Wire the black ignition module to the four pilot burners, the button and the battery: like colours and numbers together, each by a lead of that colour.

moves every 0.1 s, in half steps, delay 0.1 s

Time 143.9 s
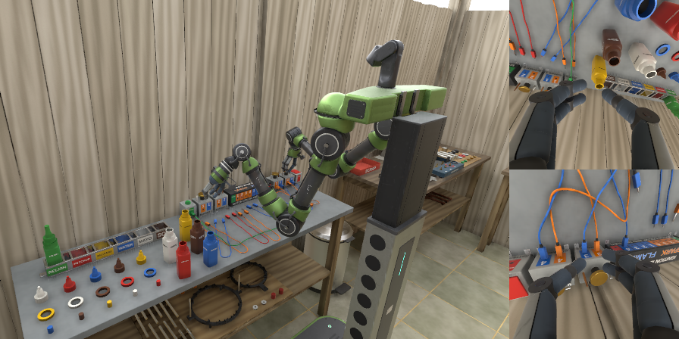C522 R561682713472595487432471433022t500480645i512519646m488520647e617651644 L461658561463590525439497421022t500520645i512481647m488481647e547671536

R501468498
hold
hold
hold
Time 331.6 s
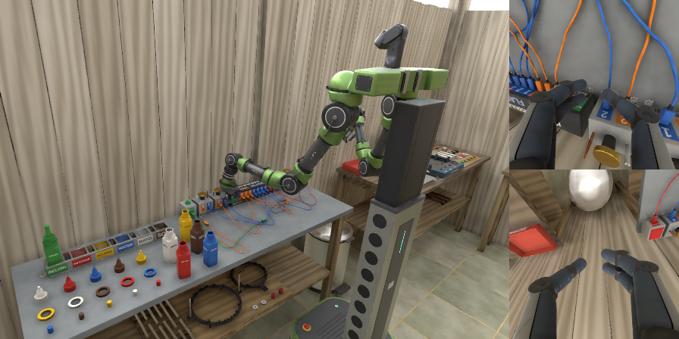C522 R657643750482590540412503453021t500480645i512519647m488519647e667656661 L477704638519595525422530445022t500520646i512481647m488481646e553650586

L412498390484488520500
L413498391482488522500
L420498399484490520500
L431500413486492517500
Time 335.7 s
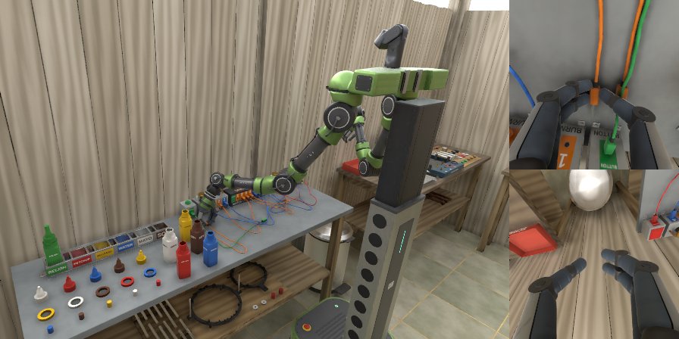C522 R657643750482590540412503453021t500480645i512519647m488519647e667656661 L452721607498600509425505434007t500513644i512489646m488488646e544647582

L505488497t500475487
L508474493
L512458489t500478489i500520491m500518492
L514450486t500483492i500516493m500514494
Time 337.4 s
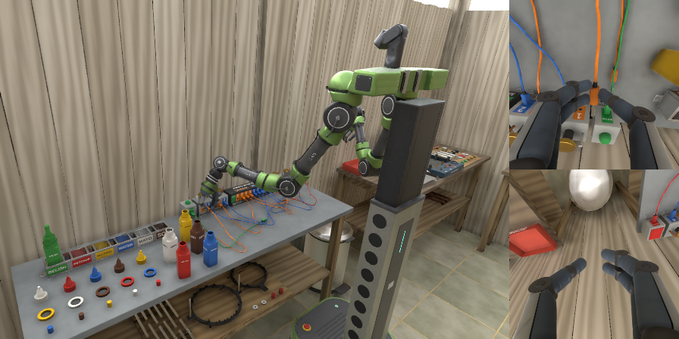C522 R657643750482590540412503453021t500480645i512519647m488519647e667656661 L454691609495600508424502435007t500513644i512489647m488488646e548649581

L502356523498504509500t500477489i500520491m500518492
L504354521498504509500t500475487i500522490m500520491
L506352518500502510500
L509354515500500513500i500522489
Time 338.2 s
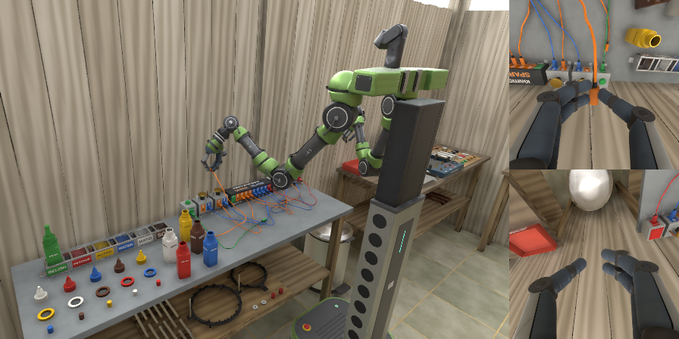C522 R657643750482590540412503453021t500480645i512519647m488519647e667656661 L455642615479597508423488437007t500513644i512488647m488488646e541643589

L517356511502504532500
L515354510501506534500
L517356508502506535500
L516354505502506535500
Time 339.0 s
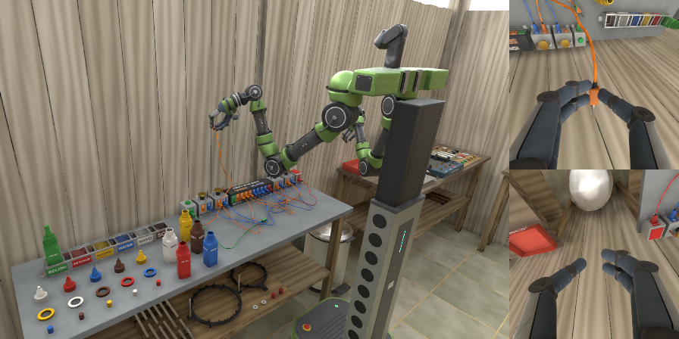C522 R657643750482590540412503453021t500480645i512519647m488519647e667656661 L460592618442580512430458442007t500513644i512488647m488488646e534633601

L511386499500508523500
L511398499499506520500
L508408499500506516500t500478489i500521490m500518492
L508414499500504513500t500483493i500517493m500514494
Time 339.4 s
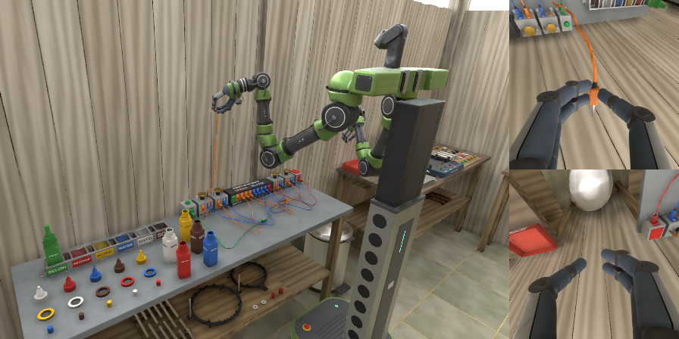C522 R657643750482590540412503453021t500480645i512519647m488519647e667656661 L461573618433572515433449445007t500513644i512488647m488488646e528625607

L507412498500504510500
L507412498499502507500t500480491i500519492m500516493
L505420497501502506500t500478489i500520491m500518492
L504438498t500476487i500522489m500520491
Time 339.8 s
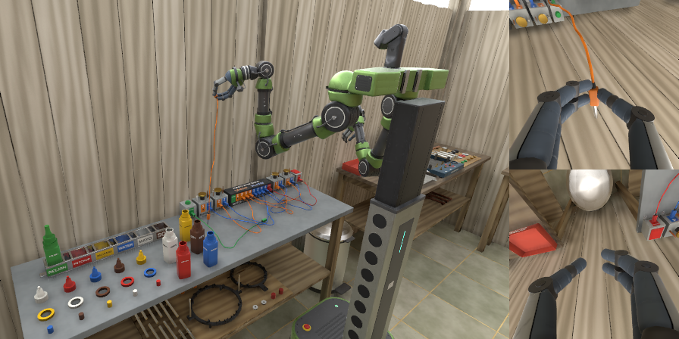C522 R657643750482590540412503453021t500480645i512519647m488519647e667656661 L462558618429569516435446447006t500512644i512489647m488488646e523614611

L503464497
L501484498
hold
hold
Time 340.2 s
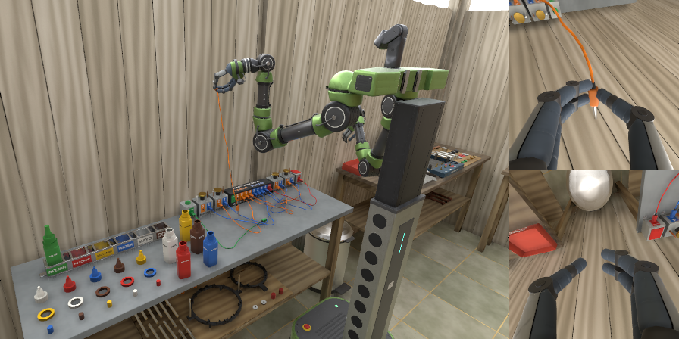C522 R657643750482590540412503453021t500480645i512519647m488519647e667656661 L462554618429569516435446447006t500511644i512489647m488488646e521610613

hold
hold
hold
L503498497
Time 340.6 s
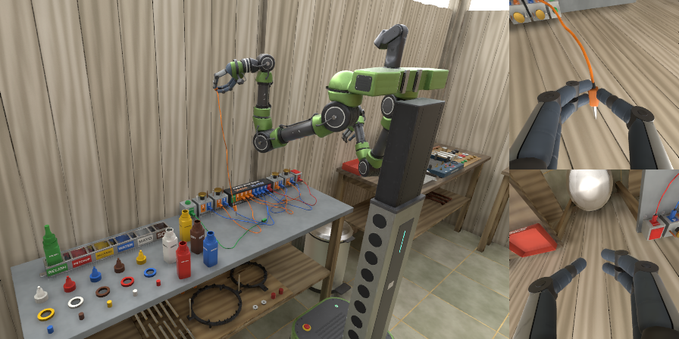C522 R657643750482590540412503453021t500480645i512519647m488519647e667656661 L462554618429569516435446447005t500511644i512489647m488488646e521610613

L504498495
hold
hold
hold
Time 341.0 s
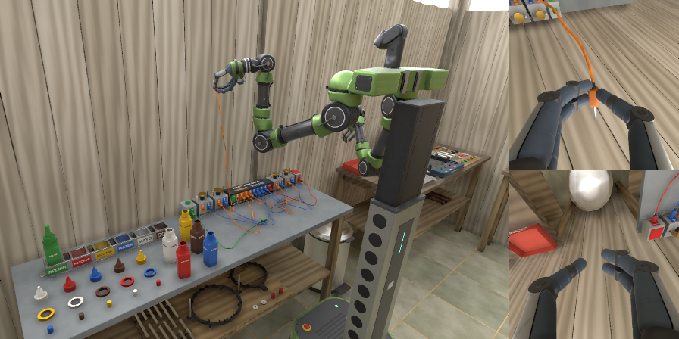C522 R657643750482590540412503453021t500480645i512519647m488519647e667656661 L462554618429569516435446447005t500511643i512489647m488488647e521610613

hold
hold
L504500488
L506500477
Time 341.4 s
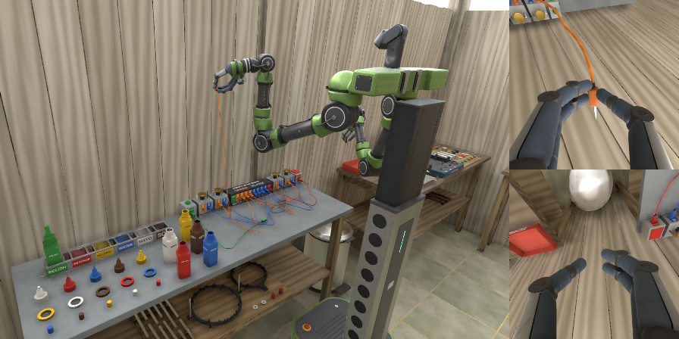C522 R657643750482590540412503453021t500480645i512519647m488519647e667656661 L462554618429569516435446447005t500511643i512489647m488488647e521610612

L508500468
L508498468
L506498477t500480489i500520490m500519491
L504498488t500485493i500516493m500514494
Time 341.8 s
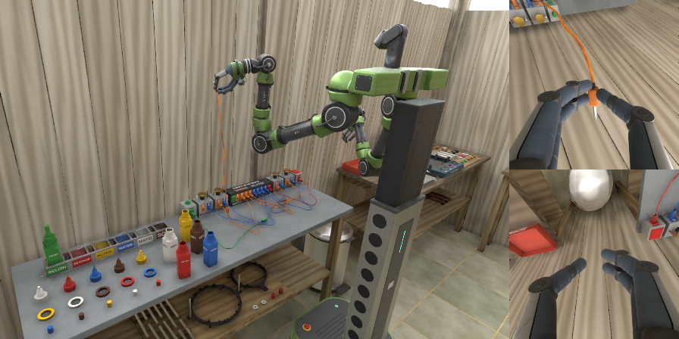C522 R657643750482590540412503453021t500480645i512519647m488519647e667656661 L463554613429568516435446447005t500511643i512489647m488488647e519611610

L503498497498500499500
hold
hold
hold
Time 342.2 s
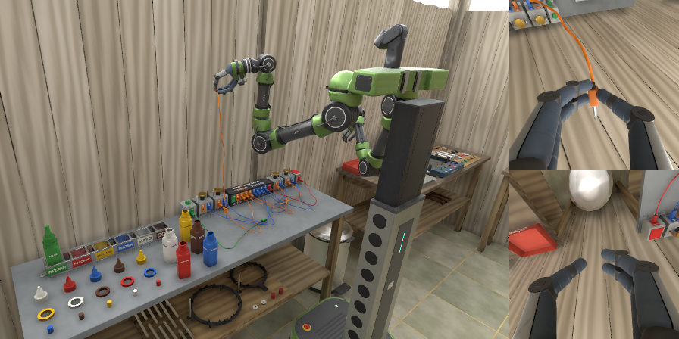C522 R657643750482590540412503453021t500480645i512519647m488519647e667656661 L463554613429569516435446447006t500511644i512489647m488488647e519610610

hold
hold
hold
hold
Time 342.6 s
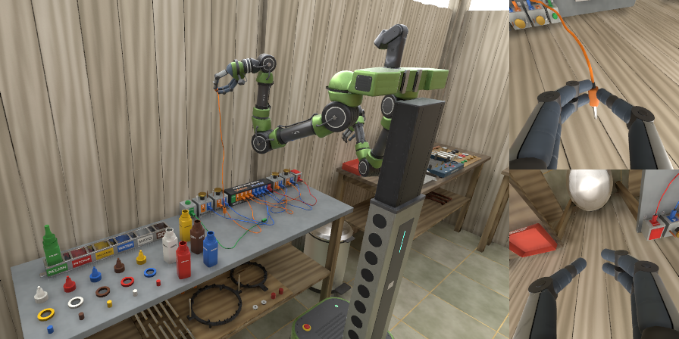C522 R657643750482590540412503453021t500480645i512519647m488519647e667656661 L463554613429569516435446447006t500511644i512489647m488488647e519610610

hold
hold
L503500497
hold
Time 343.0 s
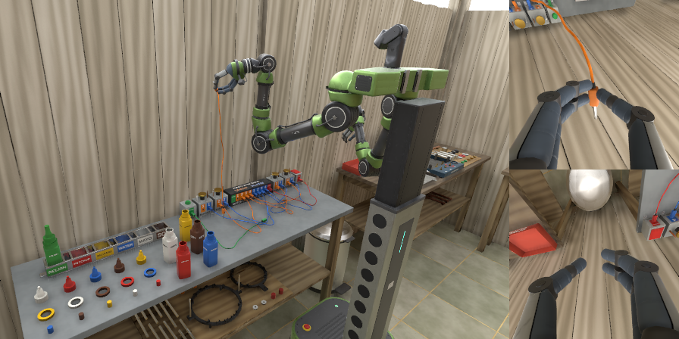C522 R657643750482590540412503453021t500480645i512519647m488519647e667656661 L463554613429569516435446447006t500511644i512489647m488488647e519610610

hold
hold
hold
hold
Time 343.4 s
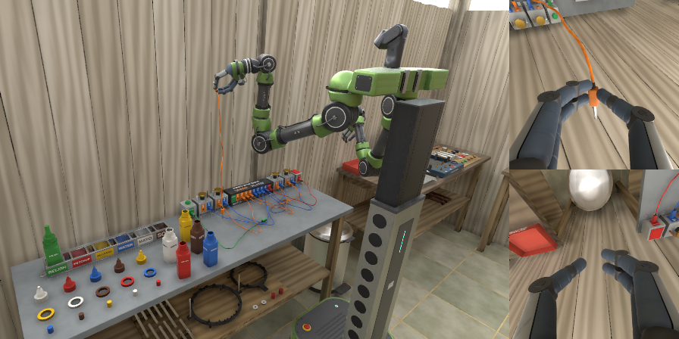C522 R657643750482590540412503453021t500480645i512519647m488519647e667656661 L463554613429569516435446447006t500511644i512489647m488488647e519611610

hold
hold
hold
hold
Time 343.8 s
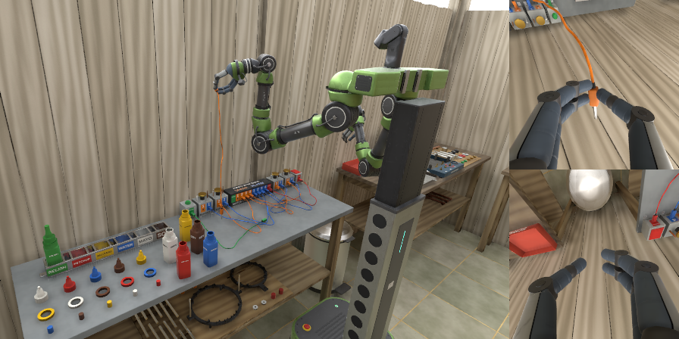C522 R657643750482590540412503453021t500480645i512519647m488519647e667656661 L463554613429569516435446447006t500511644i512489647m488488647e519611610

hold
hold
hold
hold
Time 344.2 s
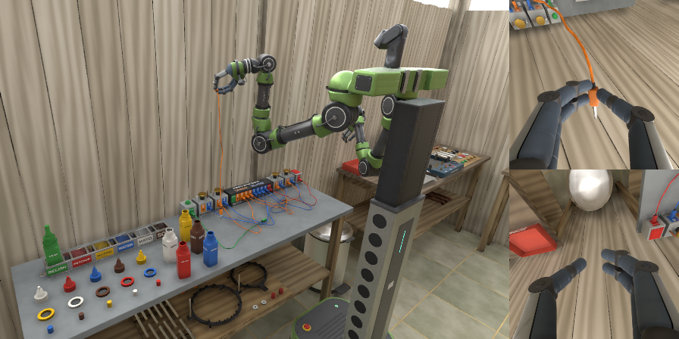C522 R657643750482590540412503453021t500480645i512519647m488519647e667656661 L463554613429569516435446447006t500511644i512489647m488488647e519611610

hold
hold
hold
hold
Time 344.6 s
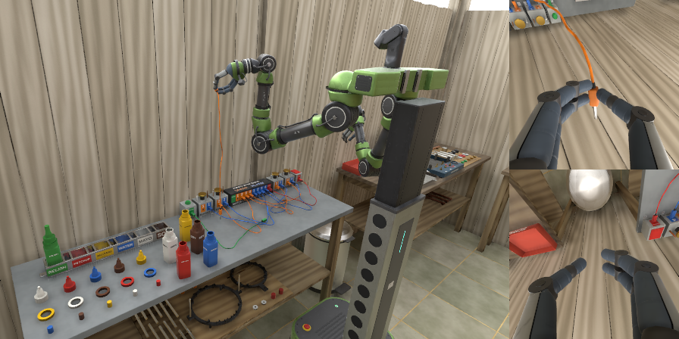C522 R657643750482590540412503453021t500480645i512519647m488519647e667656661 L463554613429569516435446447006t500511644i512489647m488488647e519611610

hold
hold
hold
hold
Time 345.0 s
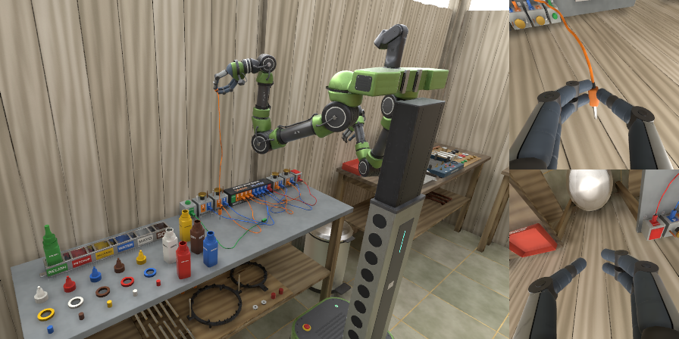C522 R657643750482590540412503453021t500480645i512519647m488519647e667656661 L463554613429569516435446447006t500511644i512489647m488488647e519611610

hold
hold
L501520498498498499500
L501546496495496496500
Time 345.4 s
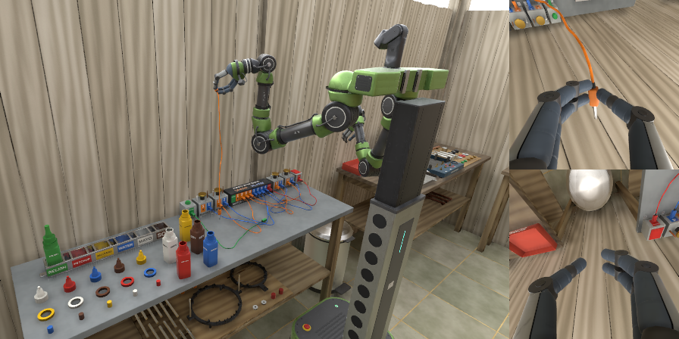C522 R657643750482590540412503453021t500480645i512519647m488519647e667656661 L463555613429569516435446447006t500511644i512489647m488488647e519611609

L505576491492492494500
L511592483489490491500
L525604469486488489500
L538608453483486486500
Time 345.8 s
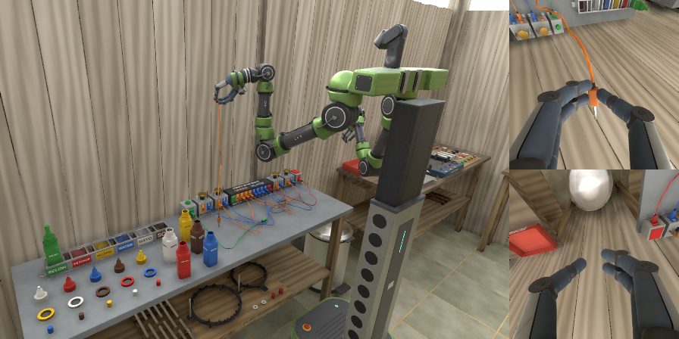C522 R657643750482590540412503453021t500480645i512519647m488519647e667656661 L464570610432573508435446447006t500511644i512489647m488488647e527623606

L549608442480484484500
L556608437478482482500t500483492i500517492m500516493
L562608439478484480500t500481490i500519491m500518492
L564610444479484478500t500478489i500521490m500520491
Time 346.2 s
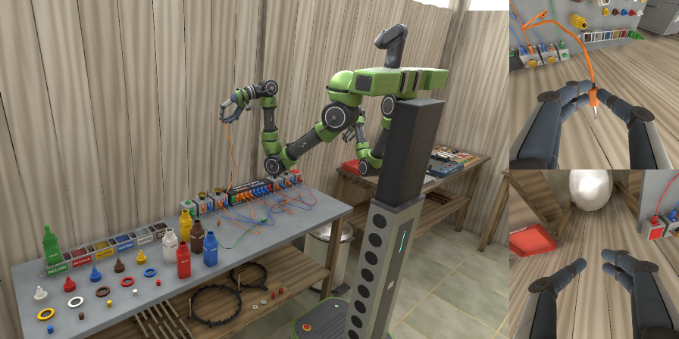C522 R657643750482590540412503453021t500480645i512519647m488519647e667656661 L473589600440579492435445447006t500511644i512489647m488488647e538637600

L566610450479486475500t500477488i500522489m500520490
L569610456479488472500
L573612467480492471500
L577612478481496472500
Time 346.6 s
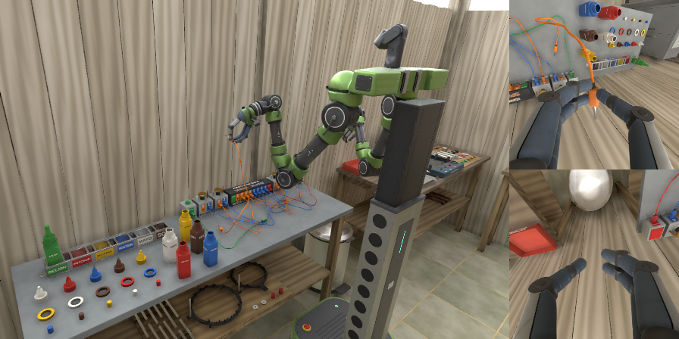C522 R657643750482590540412503453021t500480645i512519647m488519647e667656661 L486609592454586478431449449005t500511643i512489647m488488646e552649592

L578612496485502470500
L577610516490510471500t500482492i500517492m500516493
L575606538494516469500t500483492
L572604554498522470500t500481490i500519491m500518492
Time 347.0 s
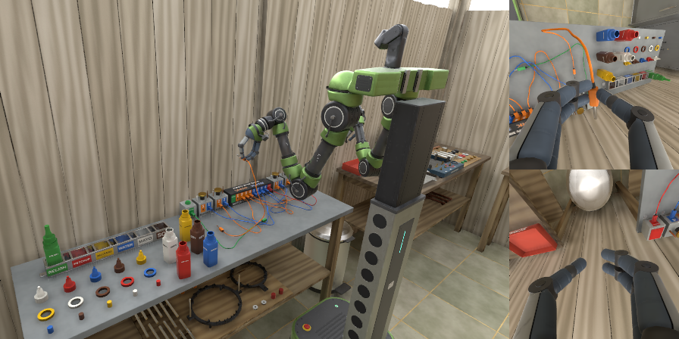C522 R657643750482590540412503453021t500480645i512519647m488519647e667656661 L499629594468591473421458456006t500511644i512489647m488488646e568656583

L564600564504524473500t500478489i500521490m500519491
L553600574511524473500t500477487i500522489m500520490
L539596583521520474500
L525592587529514474500
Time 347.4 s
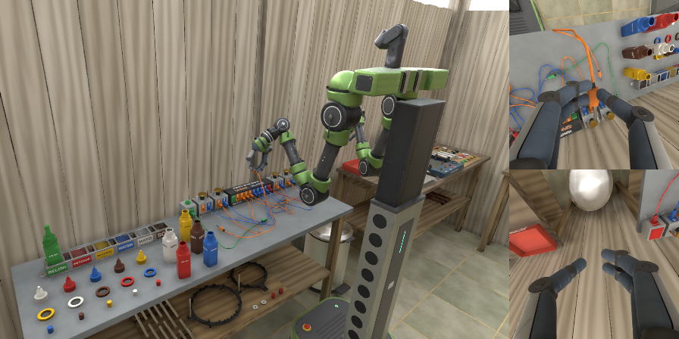C522 R657643750482590540412503453021t500480645i512519647m488519647e667656661 L509647607480596481410474466005t500511643i512489647m488488646e577659577

L509588587534508474500
L499586587537502473500
L489586584535494472500
L483588579533488472500
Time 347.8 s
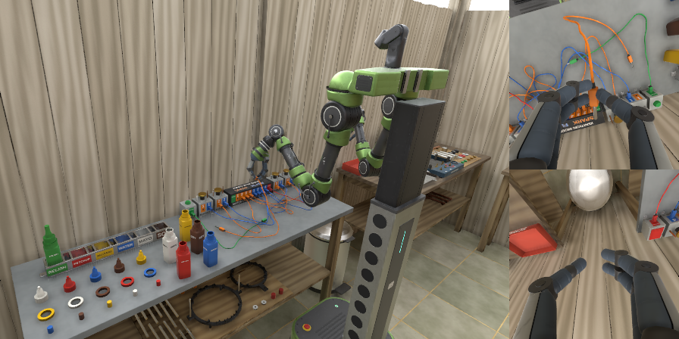C522 R657643750482590540412503453021t500480645i512519647m488519647e667656661 L511663623495600500406496465005t500511643i512489647m488488646e577659577

L477590569527484473500
L474592561523482472500
L470594556518480471500
L469592554518480471500
